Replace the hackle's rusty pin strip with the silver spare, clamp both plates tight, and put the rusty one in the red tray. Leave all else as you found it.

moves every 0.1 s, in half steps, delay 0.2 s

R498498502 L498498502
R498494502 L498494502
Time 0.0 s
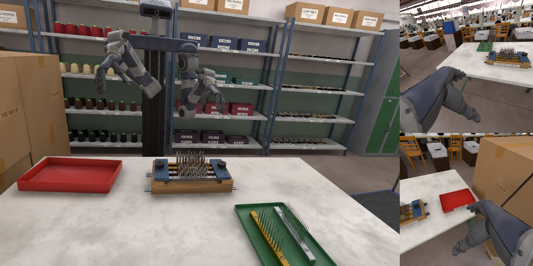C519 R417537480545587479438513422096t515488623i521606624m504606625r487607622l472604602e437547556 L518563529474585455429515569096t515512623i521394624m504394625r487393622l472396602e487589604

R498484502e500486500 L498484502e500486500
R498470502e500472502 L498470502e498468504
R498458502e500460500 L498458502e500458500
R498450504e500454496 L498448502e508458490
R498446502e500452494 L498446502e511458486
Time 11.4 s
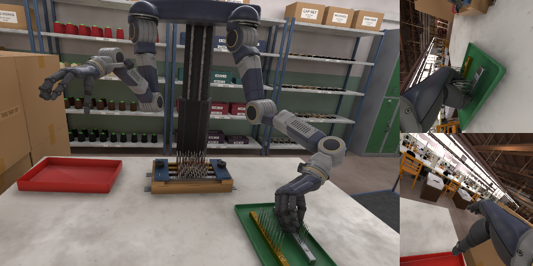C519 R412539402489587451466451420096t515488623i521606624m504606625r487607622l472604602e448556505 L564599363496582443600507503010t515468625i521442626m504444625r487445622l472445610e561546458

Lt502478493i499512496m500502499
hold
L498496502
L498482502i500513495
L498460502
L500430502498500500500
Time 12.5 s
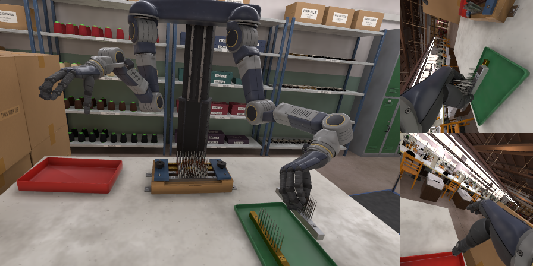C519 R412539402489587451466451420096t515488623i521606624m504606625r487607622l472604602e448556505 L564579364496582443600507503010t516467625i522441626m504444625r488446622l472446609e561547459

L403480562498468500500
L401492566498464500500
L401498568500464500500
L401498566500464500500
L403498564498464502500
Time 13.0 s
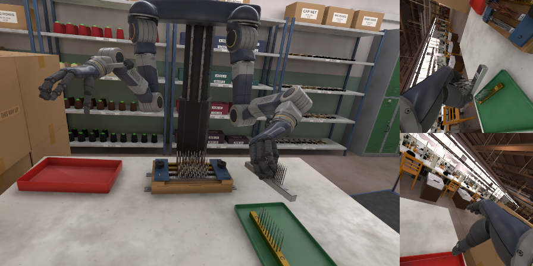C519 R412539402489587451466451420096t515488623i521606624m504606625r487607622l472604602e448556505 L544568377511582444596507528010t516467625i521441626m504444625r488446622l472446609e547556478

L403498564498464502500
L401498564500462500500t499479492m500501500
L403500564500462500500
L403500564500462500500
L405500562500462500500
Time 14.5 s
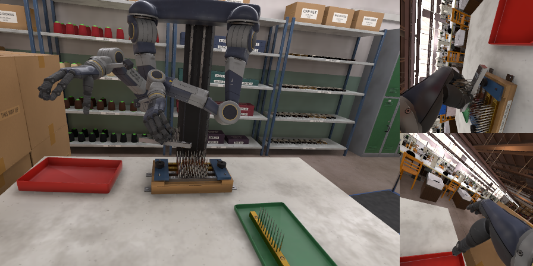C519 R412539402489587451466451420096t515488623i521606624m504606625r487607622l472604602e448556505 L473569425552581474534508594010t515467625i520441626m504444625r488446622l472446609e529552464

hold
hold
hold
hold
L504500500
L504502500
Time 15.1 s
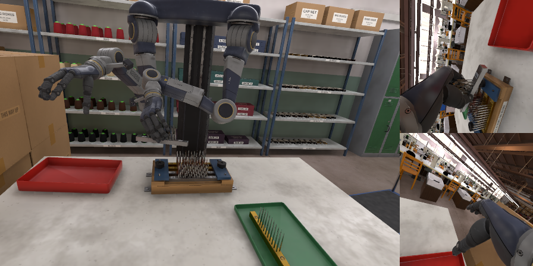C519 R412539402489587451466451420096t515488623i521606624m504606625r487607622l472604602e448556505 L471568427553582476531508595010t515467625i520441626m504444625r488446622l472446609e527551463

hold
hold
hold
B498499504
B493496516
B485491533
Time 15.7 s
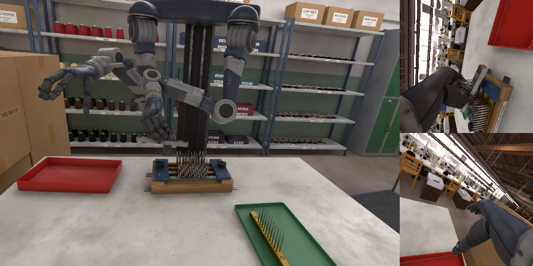C519 R412539402489587451466451420096t515488623i521606624m504606625r487607622l472604602e448556505 L471569426553582476531508595010t515467625i520441626m504444625r488446622l472446609e527551463

B478486548
Lt498480493m501500501 B473483558
B471482564
B471482564
B473483560
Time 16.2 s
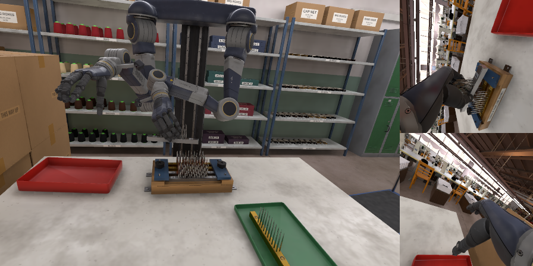C519 R426539402496587450477451416096t515488623i521606624m504606625r487607622l472604602e447556509 L481569434555582484518507598010t515467625i520441626m504444625r488446622l472446609e531551478

B478486550
B484490536
B492495519
hold
hold
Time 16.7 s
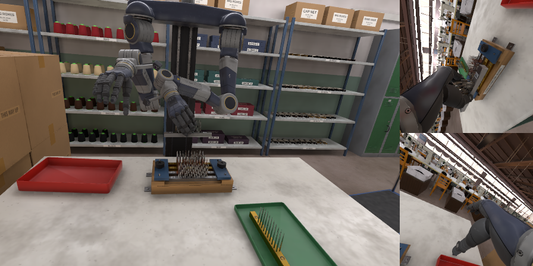C519 R445539406506587450495450413096t515488623i521606624m504606625r487607622l472604602e445556514 L493569448558581495497508600010t515467625i520441626m504443626r488446622l472446609e533551501

hold
hold
hold
hold
hold
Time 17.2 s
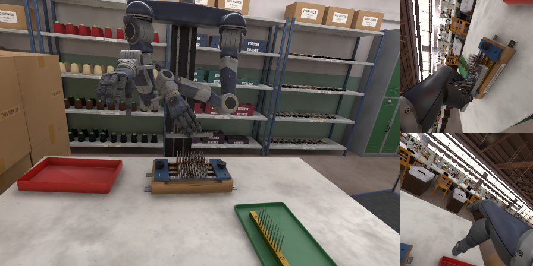C519 R446539405507587451496451413096t515488623i521606624m504606625r487607622l472604602e445556514 L494569448558582496496507600010t515467625i520441626m504443626r488446622l472446609e533551502

hold
hold
L500516502
L500538504
L500562506
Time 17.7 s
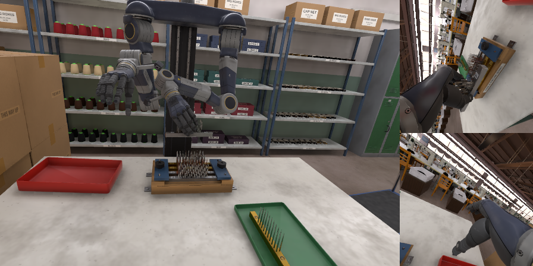C519 R446539405507587451496451413096t515488623i521606624m504606625r487607622l472604602e445556514 L493569449558582496496507600010t515467625i520441626m504443626r488446622l472446609e533551502

L500578506
L500582504
L500576504
L500562504
L500546504t498481493i500516494m500502499r500503499l499500500
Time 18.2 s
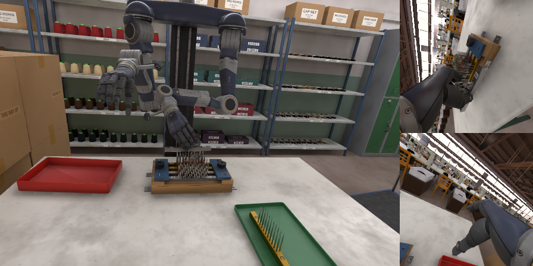C519 R446539405507587450496451413096t515488623i521606624m504606625r487607622l472604602e445556514 L493586449558581496496507600010t515467625i520441626m504443626r488446622l472446609e534553508

L500528504
L500516502
L500512502
L500510502
hold
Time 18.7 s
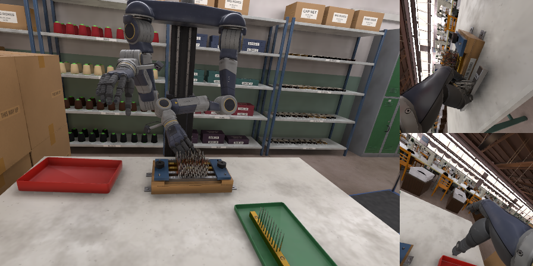C519 R446539405507587450496451413096t515488623i521606624m504606625r487607622l472604602e445556514 L493598450558581496496508600010t514468625i521442626m504443626r487446622l471446609e534554510

Li500514494m500501500l501501500
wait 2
Lt499490497i499507498m500500499r500502499
Lt499500500i499500500m500500499r500501500l499500500
Lt500501500i499498500m500498500r500498500l500498500
Lt500502500i500497500m500497501r500497500l500497500
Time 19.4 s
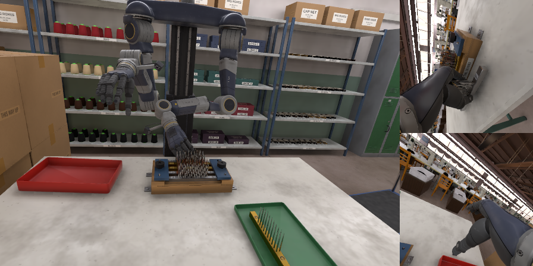C519 R446539405507587450496451413096t515488623i521606624m504606625r487607622l472604602e445556514 L493600450558582496496507600011t514468625i522442626m504443626r487446622l472446609e534554510

Lt500503500i500497500m500496501r500496500l500495500
Lt500507499i500493500m500491500r500490499l500491500
Lt501506499i500491499m500490499r501490499l500489500
L500500502i500494499r501490499l500491500
Lt501501500r500494500l501493500
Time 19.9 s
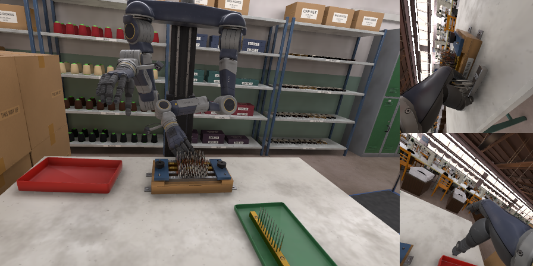C519 R446539405507587450496451413096t515488623i521606624m504606625r487607622l472604602e445556514 L493600450558582496496507600018t514472625i521438626m504440626r487442622l471441609e534554510

hold
Lt500499500
hold
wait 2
R504504504502502500500 L502490502
R510510506506504500500 L502474502
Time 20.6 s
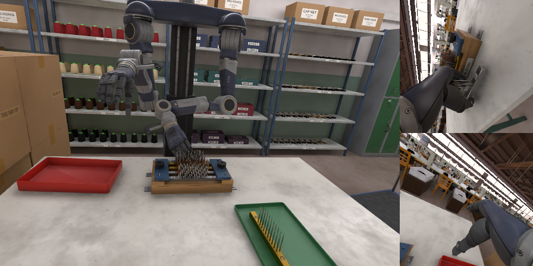C519 R446539405507587450496451413096t515488623i521606624m504606625r487607622l472604602e445556514 L493600450558582496496508600030t515476624i521431625m504430625r487430622l472429609e534554510

R520520509510508498500 L500452502
R528530509514514499500 L500428500
R536540511518518499500 L508410496502506504500
R543546514522520497500 L518404489506512508500e520498497
R547552516526524497500 L537426475511524516500e533506519
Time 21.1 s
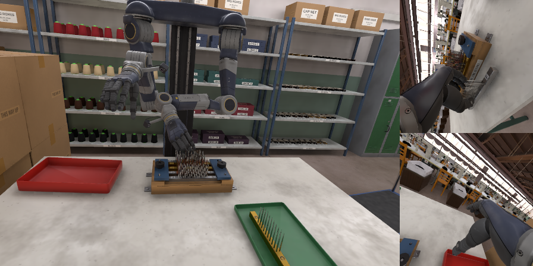C519 R450544407505590457490457410096t515488623i521606624m504606625r487607622l472604602e446556515 L493590449558582496496508600030t515476624i521431625m504430625r487430622l472429609e534553509

R549556516526524497500 L560462456517542527500
R547554514526524499500 L574484447519552533500
R541550514524522499500 L576490445519554535500
R537544513522520499500 L572492445517552535500
R532540511520516499500 L566492445515548533500
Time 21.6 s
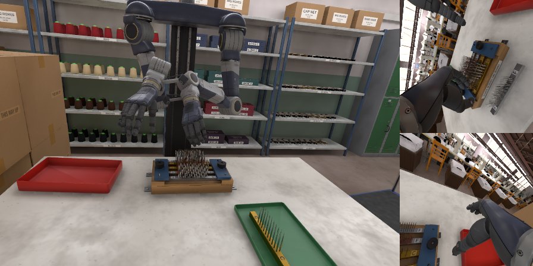C519 R462559411500598479469480407096t515488623i521606624m504606625r487607622l472604602e455553513 L504574440538592493526497597030t515476624i521431625m504430625r487430622l472429609e542556520

R528536509516514497500 L560494450515544531500
R522530507514512497500 L550494460513538527500
R518522507510510498500 L537494469509530520500
R512516508508508500500 L525496479505520514500
R506510506 L514496491504512508500
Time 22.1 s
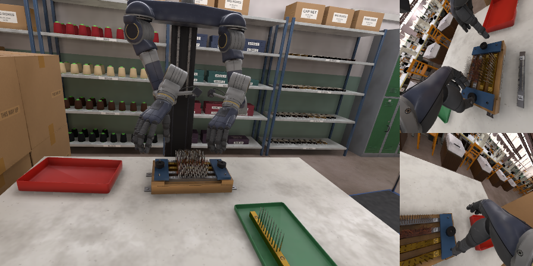C519 R471570414500600496454496411096t515488623i521606624m504606625r487607622l472604602e463550510 L521573426507600497565497576030t515476624i521431625m504430625r487430622l472429609e551553514

L504498498
hold
L496500502500500500500
R500498502
hold
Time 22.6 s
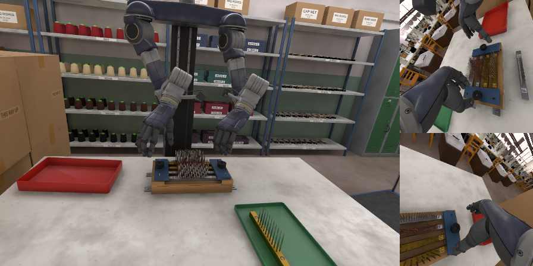C519 R473572415499600500451499413096t515488623i521606624m504606625r487607622l472604602e465549509 L525573423500600500572500569030t515476624i521431625m504430625r487430622l472429609e555551509

hold
R500500502 L498498502
hold
R500498502
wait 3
Lt500503501i500495502m500503499r500501500
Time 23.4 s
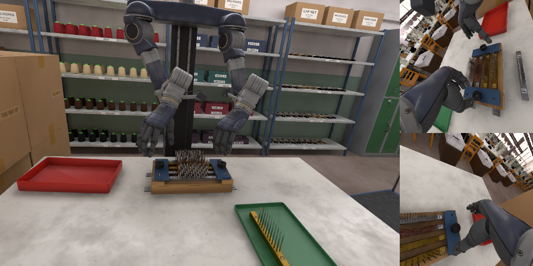C519 R473572415499600500451499413096t515488623i521606624m504606625r487607622l472604602e465549509 L525573423500600500573500569030t515476624i521431625m504430625r487430622l472429609e555551508

Lt500513502i498484503m500516488r501509497l501504499
Lt500526501i496473500m501524471r502525478l504520490
Lt500531498i495471497m502521461r503529457l507531472
Lt500524497i496480496m501509469r500517457l505525457
Lm501502483r501504470l502510463
Lm500501492r500499487l501502482
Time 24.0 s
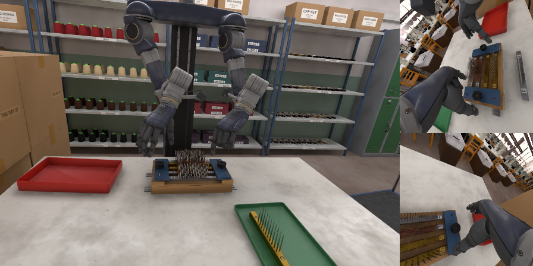C519 R473572415499600500451499413096t515488623i521606624m504606625r487607622l472604602e465549509 L525573423500600500573500569056t515500626i517404626m505455595r489456598l477451597e555551508

Lm500500494r500500495l501500497
Lr500500498l500500498
Ri499500500m500495500r500499500 Lr500500498l500499497
Ri497500500m500471496r500482501l500495503
Ri495500500m501447477r501452490l503467506
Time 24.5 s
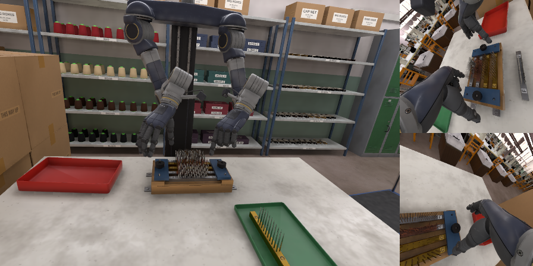C519 R473572415499600500451499413096t515488623i521606624m504606625r487607622l472604602e465549509 L525573423500600500573500569072t515512623i515394624m506457575r490460567l479461561e555551509

Rm502448460r502438461l507440489
Ri497500500m502470456r502457450l507444460
Rm501490472r501484462l502472455
Rm500499489r501498481
Rm500499497l501500492
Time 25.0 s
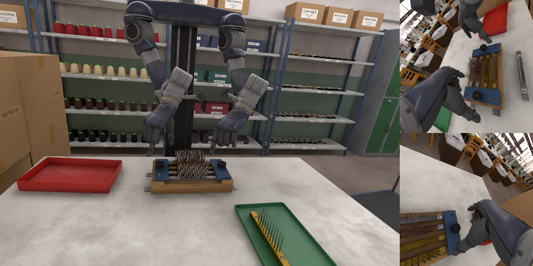C519 R473572415499600500451499413072t515488623i516605624m506545581r489540579l478538579e465549509 L525573423500600500573500569072t515513623i515394624m506457575r490460566l479461560e555551508

R498500502t500503501i500493502r500500495l501500496 Lt500492502i500503501
R498504502t500511501i500484501 L498504502t500483502i500511502
R498510502t500511501i500485501 L498510502i500511501
R498518502t500512500i500490499l500500499e502498504 L498516504t500489500i500513500
R496522502500500498500t500511500i500488500 L498522504t500491500i500511500
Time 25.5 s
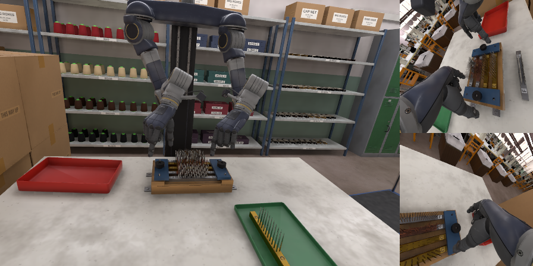C519 R473573415499600500451499413058t515495625i515593626m506543575r490540566l479539560e465549509 L525573423500600500573500569056t515501625i515402626m506457575r490460566l479461560e555551509

R496526502t500513500i500487500 L498526502t500490499i500513500
R496530502t500513500i500493500 L498528502t500489499i500513500
R498530502t500511500i500495500 L498528504t500501500i500501500
R498524502500502500500t500511499i501487498m500500499l500500499 L498524502t500494500i500506500m500500499r500500499l500500499
R496520502t500499500i500498500 L500520502t500498500i500504500m501500500r501500500l500500499
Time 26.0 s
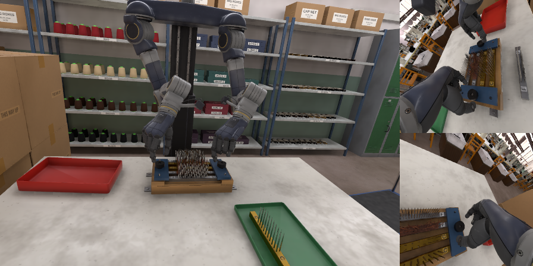C519 R472580415500600500451500413034t515512624i515577625m506543575r490540566l478539560e463550511 L524580423500600500573500569033t515486624i515420625m506457575r490460566l479461560e553552511

R496516502500500500500t500504500i500495500 L498518502l501500500
R498512502t500499500i499505501m500500501l501500500 L498512502t500498500i500503500l500500501
R498508502 L498508504t501491499i501509499m500500498r499500498l500500499
R498504502 L500504502t500499500i500502500m499500500r499500500l499500500
Lt500501500i499497500l501500500
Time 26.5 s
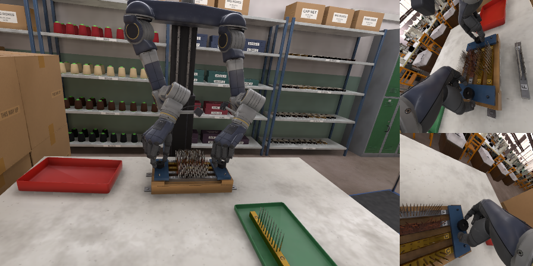C519 R472585415500600500451500413023t515520624i515572625m506543574r490540566l479539559e461551512 L524585423500600500573500569026t515482624i515426625m507457574r491460566l479461560e552552513

Lr500500501l501500501
L498498502t500501500
Li500499500
hold
hold
R498500502
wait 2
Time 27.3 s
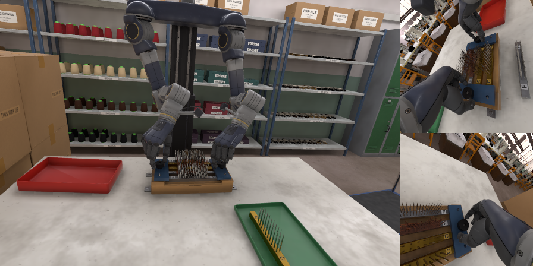C519 R472586415500600500451500413025t515519624i515575625m506543575r490540566l479539559e461551512 L524586423500600500573500569025t515481624i515425625m506457574r490460566l479461560e552553513

hold
Rt500505500i500495500 Lt500495500i500505500
hold
Rt500505500i500495500 Li500505500
Rt500504500i500494500 Lt500497500i500505500
Lt500497500i500505500
Rt500503501i500499500 Lt500502500i500505500
Rt500506499i501491498m500500499 Lt500502500i500505500
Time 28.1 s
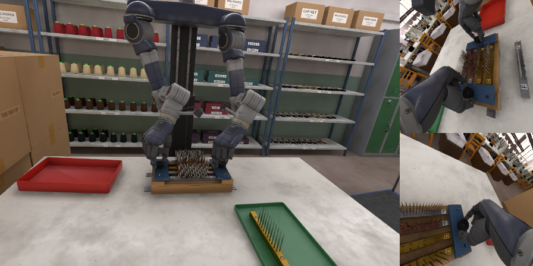C519 R472586415500600500451500413018t515524624i515570626m506543575r490540566l479539559e461551512 L524586423500600500573500569019t515477624i515430625m506457574r490460566l479461560e552553513

R498498502t501516496i502482495m500500497r500500497l500500498 Lt500496499i500504499
Rt502524491i504474490 Lt501487498i501511497m500500498r500499498l500500498
Rm500500497r500500497l501500497 Lm500500497r500500497
R500498502500492500500t502525491i504474490m500500497r500500497 L500498502500492500500t501488498i502511497m500500497r500500497l501500497
R500498502500474500500i504474491m500500497l501501498 L500498502500476500500t501487497i502512496m500500497r500500497
R500498502500456500500m500500497r500500497l500500498 L498498502500456500500m500500497r500500497l501499497
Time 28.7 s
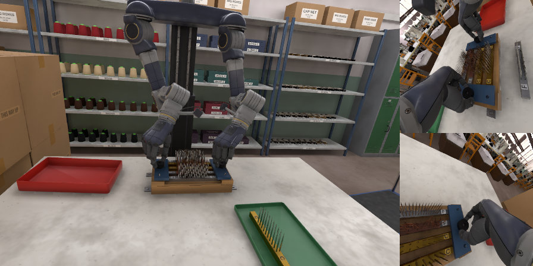C519 R472586415500600500451500413013t515526624i516566625m506543572r490540563l479539557e461551512 L524586423500600500573500569015t515476624i515435625m506457573r490460564l479461558e552553513

R498498502500442500500 L498498502500440500500t501487497i501513496m500500497r500500497
R500498502500432498500t502525492i503474490m500500497r500501497l500500498 L498498502500432500500m500500497r500500497l500500498
R500498502500428498500t502523493i502476491m500500497l500501498 L500498502500430498500t502487497m500500497r500499497l500500498
R500498502500434500500t502525492i503474490m500500497r500501498l500501498 L500498502498434498500t502488498i501512497m500500497l500500498
R500498502500446500500m500501498r500501498l500501498 L500498502498444500500t503487497i502514496m500500497r500499498l500499498
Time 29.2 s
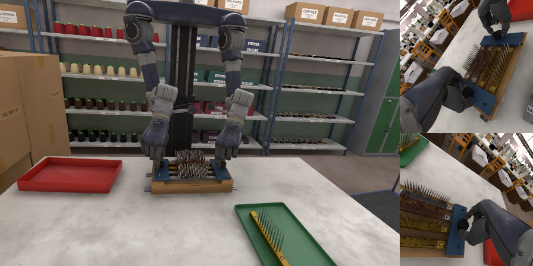C519 R472586415500600500492500400013t516527624i516566626m506543567r490540559l479539554e452554514 L524586423500600501536500593014t514475624i516435625m506456568r490460560l479460554e546555520

R500498502500462498500t499522493i504476492m500501498 L500498502500462500500t503485496i502516495r500499498
R500498502500480500500t498515496i503484495r500501499l500501499 L500498502500482500500t503490498i502512497m500499498l500499499
R500498504500494500500t497511498i502487497m500501499r500501499l500501499 Lr499499499l500499499
Rr500502499 Li501512497r499499499
Rt499513497i502486496
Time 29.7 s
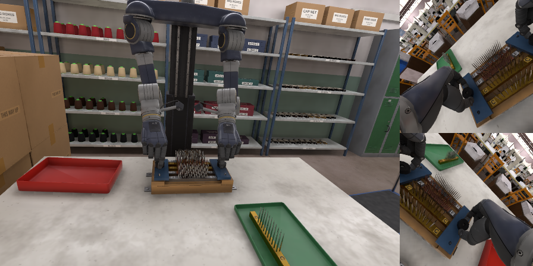C519 R472586414500600500535500406014t517526624i515566626m506544563r490542556l478541551e449555512 L524586422500600500494500600014t515474624i516434625m506456564r490458557l478459552e543556522

Rt499511497i502486496
hold
R498500504
Rt500514496i503484495
Rt499516495i503481494
Rt500519494i504479493
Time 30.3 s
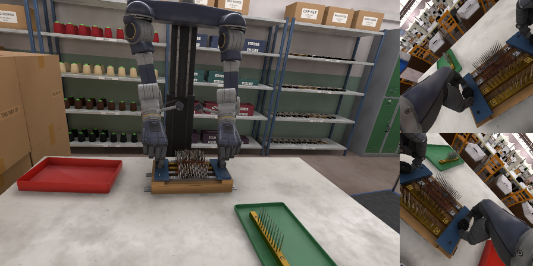C519 R472586414500600500535500406014t516526624i515567626m506545563r490543555l478542550e449555512 L524586422500600500494500600015t515475624i515434626m506455563r490458556l478458551e543556522

Rt500521494i504476492
Rt500518495i503480494 Lt501492498i502510497r500499500
Rt500507498i501492498 Lt500497499i500504499
Rt500499500i500501500 Lt500501500i500499500r500501500
Rt500498500i500502500 Lt500502500i500498500r500501500
Rt500497500i500503500 Lt500503500i500497500
Rt500496500i500503500 Lt500504500i500496500
Rt499494500i500506499m500499505r500499502l500499501 Lt500505500i500493500m500501505r500502502l500501501
Rm500498507r500498506l501498505 Lt500503500i500495500m500502507r500501506l501502505
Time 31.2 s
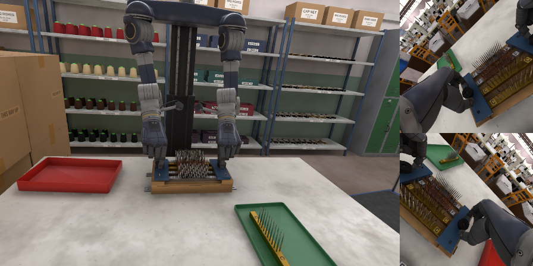C519 R472586415500600500535500406018t516525624i515570626m506545563r490543555l478542550e449555512 L524586423500600500494500600019t515477624i515431626m506455563r490458556l478458551e543556522

Ri500502500m500498508r500498504l501499504 Lm500501507r500500505l500501504
Rm500500506r500499507l501499506 Lm500500506r500500503l500501503
R498498500r500499505 L498500500m500499504r500500502l500500502
R495498484m500501502r500499505l500499504 L491498486r500500502
R493498464m500500502 L483498467r500500502l501500502
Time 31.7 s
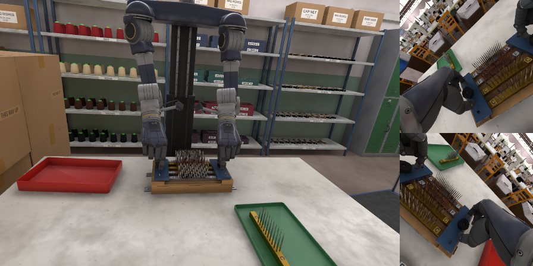C519 R472586415500600500535500406025t515519624i515575626m506543572r490541563l479540557e449555512 L524586423500600500494500600025t515481624i515425626m506457572r490459561l478460556e543556522

R498498460e537484465 L486500461m500500501r500500502
R503498464e533486471 L493498466r500500502l500500502
R515498473 L507498470t500494500r500500502e515490469
R527498483t502507500 L521498475t498492500l500500501
R534498497t504508500 L533498487t496492500
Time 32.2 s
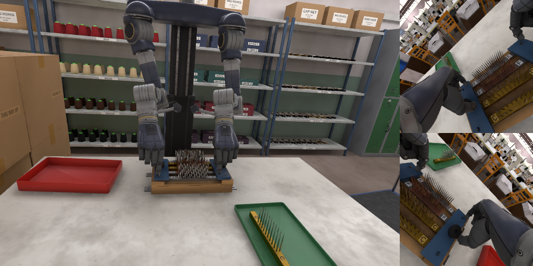C519 R471586406500600501535501406030t512514624i515575626m506543574r490540566l478539559e455552505 L521586415500600500494500600031t517487625i515425626m506457574r490459565l478460558e545554513

R538498509t507508500 L538498502t493494499l501501501
R533498525t510505501 L535500515t491498499
R525498537t512499501 L529502529t491503500
R506500540t511492502 L514502539t492508501
R489502538t506487502 L496500540t495512502
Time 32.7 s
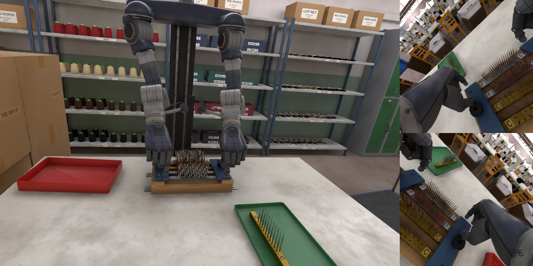C519 R477585406500600500535500406013t512531623i515575626m506543574r490540566l478539559e457551504 L527585412500600500494500600015t517471623i515425626m506457574r490460566l479461560e547553512

R471502525t501486502 L477500531t499514502
R464502511t497487501 L467502519t502512501
R466500493t495492501 L464502503t506508501
R471500479t493496500 L466500489t508503500
R487500473t494500500 L479498477t506499500
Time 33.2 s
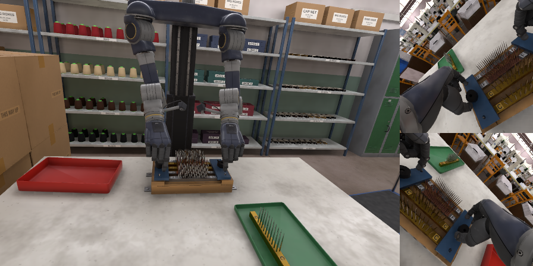C519 R475585412500600500535500406027t523517625i515575626m506543574r490540566l478539559e452554510 L526585419500600500494500600028t507484624i515425626m506457574r490460566l479461560e545555518

R501498472t494505499 L493498472t505495500
R515498477t497506499 L509498474t502494500
R527496483t499509499 L521498479t501491500
R532496497t502510500 L531498487t498490499
R536496509t506510500 L536498499t494490499
